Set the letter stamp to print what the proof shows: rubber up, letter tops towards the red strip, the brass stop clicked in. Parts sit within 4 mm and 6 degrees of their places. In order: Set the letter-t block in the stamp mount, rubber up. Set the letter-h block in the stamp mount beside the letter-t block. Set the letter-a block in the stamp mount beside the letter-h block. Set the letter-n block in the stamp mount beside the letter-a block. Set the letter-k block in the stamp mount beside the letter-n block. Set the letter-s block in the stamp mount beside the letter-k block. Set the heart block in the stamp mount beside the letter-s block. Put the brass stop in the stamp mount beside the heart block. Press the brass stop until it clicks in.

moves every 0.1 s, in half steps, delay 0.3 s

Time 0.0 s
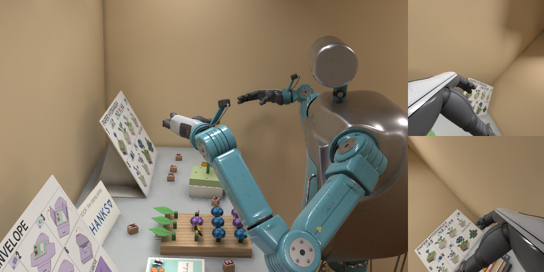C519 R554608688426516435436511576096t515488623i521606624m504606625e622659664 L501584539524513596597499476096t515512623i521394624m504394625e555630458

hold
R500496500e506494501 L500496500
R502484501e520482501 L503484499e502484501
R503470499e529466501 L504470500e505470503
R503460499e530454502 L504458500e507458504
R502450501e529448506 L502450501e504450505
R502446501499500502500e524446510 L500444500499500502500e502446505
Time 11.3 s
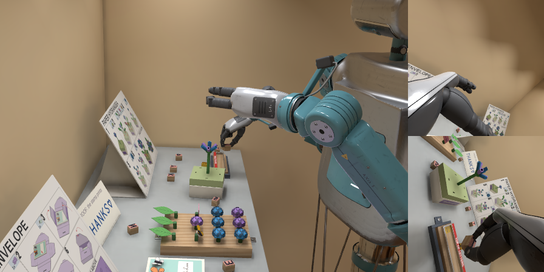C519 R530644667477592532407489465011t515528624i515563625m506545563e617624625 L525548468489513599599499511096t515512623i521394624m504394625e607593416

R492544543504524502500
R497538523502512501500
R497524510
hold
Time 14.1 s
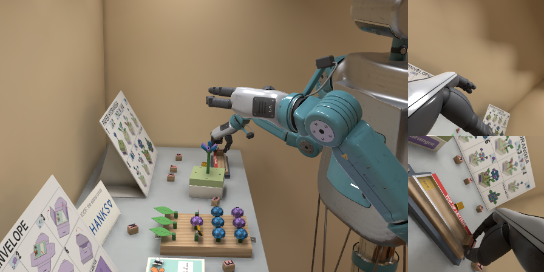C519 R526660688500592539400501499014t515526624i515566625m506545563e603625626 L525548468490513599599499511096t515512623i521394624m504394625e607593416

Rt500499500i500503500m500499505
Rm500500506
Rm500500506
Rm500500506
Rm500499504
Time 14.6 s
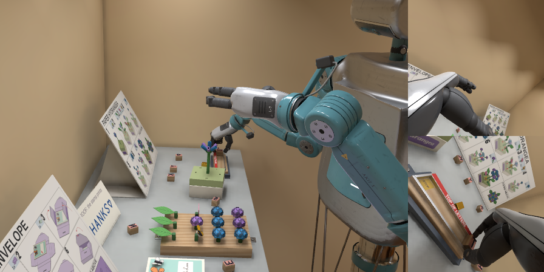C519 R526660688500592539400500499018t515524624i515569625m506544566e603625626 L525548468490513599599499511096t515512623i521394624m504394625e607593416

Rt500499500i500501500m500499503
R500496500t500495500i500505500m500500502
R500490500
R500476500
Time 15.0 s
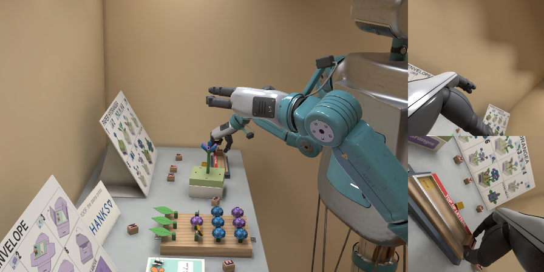C519 R526660688500592539400500499018t515524624i515570625m506543572e603625626 L525548468490513599599499511096t515512623i521394624m504394625e607593416

R500460500
R503460517502496501500
R507472544506492501500
R509486565509490500500
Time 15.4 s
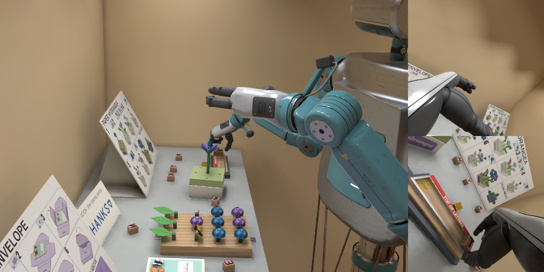C519 R526656687500592539400500499025t515519624i515575625m506544574e604624628 L525548468490513599599499511096t515512623i521394624m504394625e607593416

R509490574509490500500e492472538
R507500564509490500500e489476530
R504512545
R502514523
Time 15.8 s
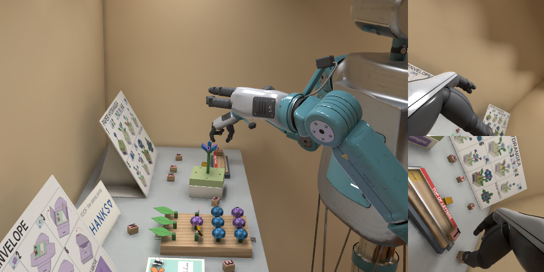C519 R527651698497590543400500493025t515519624i515575625m506544574e603619635 L525548468490513599599499511096t515512623i521394624m504394625e607593416

R500506509502498501500
hold
hold
R500504500
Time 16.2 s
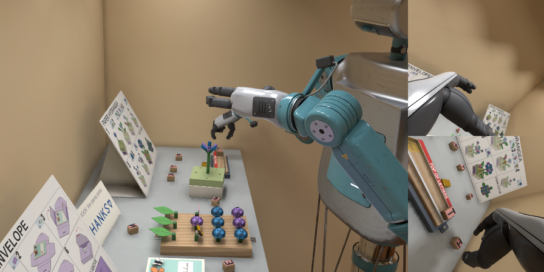C519 R528652706496589546401500490025t515519624i515575625m506544574e601616638 L525548468489513599599499511096t515512623i521394624m504394625e607593416

R492522503500502500500t500501500i500499500
R485542508t501506500i501494500m500500499
R483548511500502500500t500504500i500495500m500500501
R487546511t500504500i500496500m500500501
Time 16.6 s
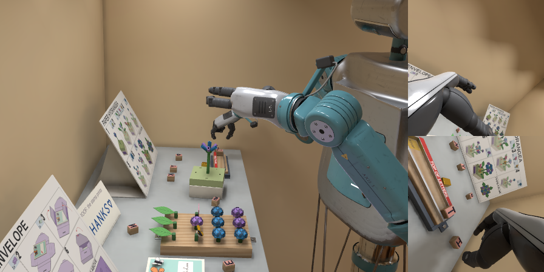C519 R527653707495589546401500489025t515519624i515575625m506544574e601616638 L525548468490513599599499511096t515512623i521394624m504394625e607593416

R493536510t500504499i500496499m499500500
R495526509t500500501i500498500
R498518508t500502500i500496500
R499512506t500502501
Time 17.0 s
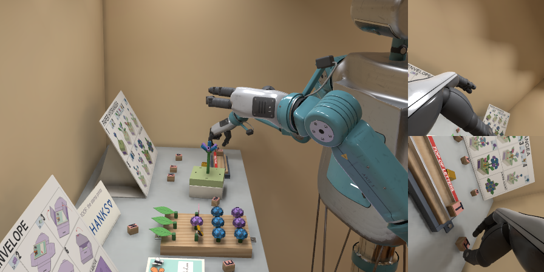C519 R524663709496589546400500490018t515524624i515570625m506543574e596615638 L525548468490513599599499511096t515512623i521394624m504394625e607593416

Rt500504500i500496500m501500501
Rt500504500i500496500
R500500500t500505500i500496500
Rt500504500i500496500
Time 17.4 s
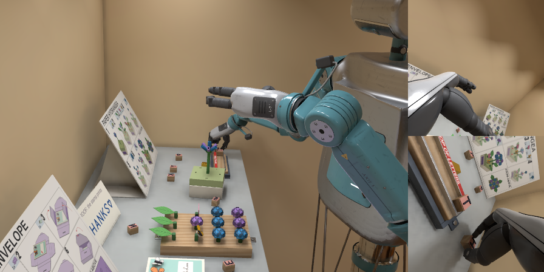C519 R524667711496589546400500490014t515526624i516566625m506543574e595615639 L525548468489513599599499511096t515512623i521394624m504394625e607593416

Rt500504500i500496500
Rt500503499i500497499m500500499
R501498498t500509497i501491497m500500497
R503488490500492500500t501514495i502486495
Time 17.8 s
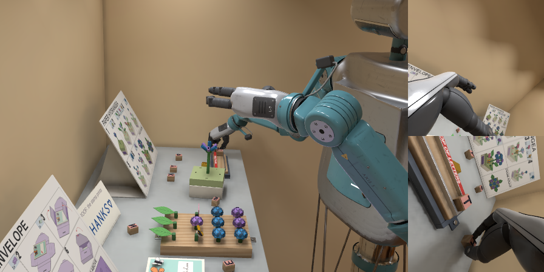C519 R524667711496589546400500490007t515530625i516562626m507543574e595615639 L525548468490513599599499511096t515512623i521394624m504394625e607593416

R504476479500480500500t501515495i502486495m500500497
R505468469502464501500i502485495m500500497
R507464461503452504500m500500497
R508458457504444505500m500500497
R508452454504438505500m500500497
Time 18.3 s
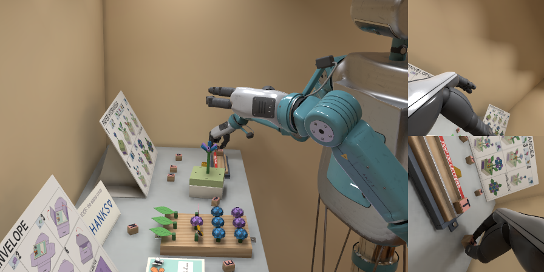C519 R524663707491588546402500480005t515532624i515561625m507544571e599615640 L525548468490513599599499511096t515512623i521394624m504394625e607593416

R507454456504436505500e511484519
R507460456504436505500m500500497
R506470454504436505500
R507480452504436505500m500500497
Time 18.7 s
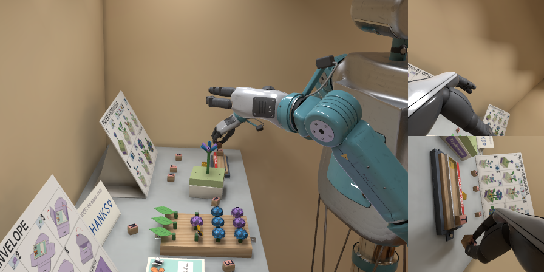C519 R525654698470586541419499442006t515532624i515561625m507544567e604612643 L525548468490513599599499511096t515512623i521394624m504394625e607593416

R508496450503436504500
R506508449503436504500
R504518453501442503500m500501499
R505524460501452503500
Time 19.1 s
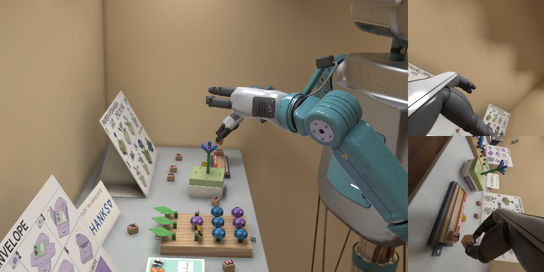C519 R526648687451583525454500411006t515532624i515561625m507544564e604608647 L525548468490513599599499511096t515512623i521394624m504394625e607593416

R503530477499464502500
R502528492499476502500
R501518498
R502506501500496500500
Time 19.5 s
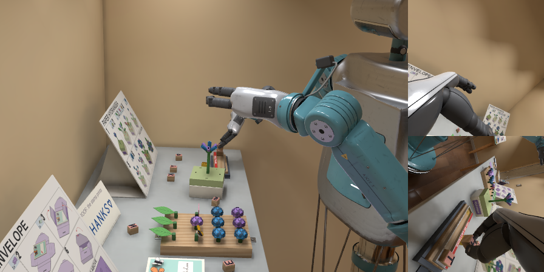C519 R527652677443582505493500400006t515532624i515561625m507545563e598606648 L525548468490513599599499511096t515512623i521394624m504394625e607593416

hold
R500500500
hold
hold
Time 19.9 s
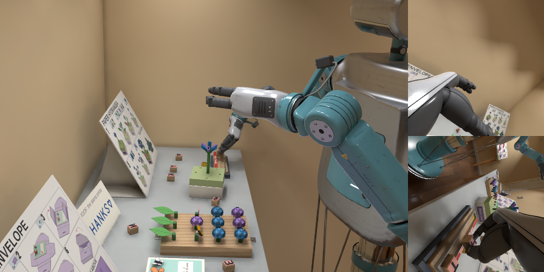C519 R527655676442581499501500400006t515532624i515561625m507545563e596604649 L525548468489513599599499511096t515512623i521394624m504394625e607593416

R500502500
R500506500501502498500
R500510500
R500510500
R502508501
R504506502499500497500
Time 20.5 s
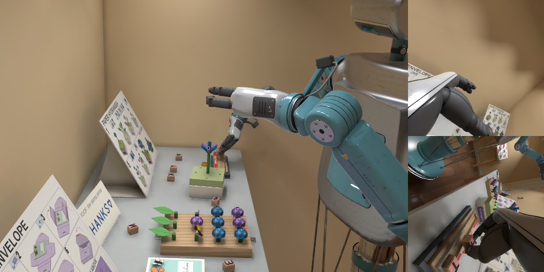C519 R527656676443582500500500400006t515532624i515561625m507545563e596605649 L525548468490513599599499511096t515512623i521394624m504394625e607593416

R502504501501500494500
R497504501501500489500
R495506502500500487500
R492506503499500484500
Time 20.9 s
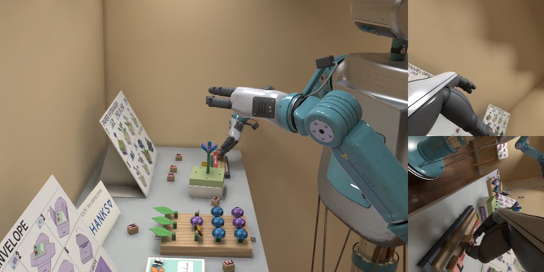C519 R528658676444583500500500400006t515532624i515561625m507545563e595605649 L525548468490513599599499511096t515512623i521394624m504394625e607593416

R494504504501500485500
R498502504
R500502504
hold
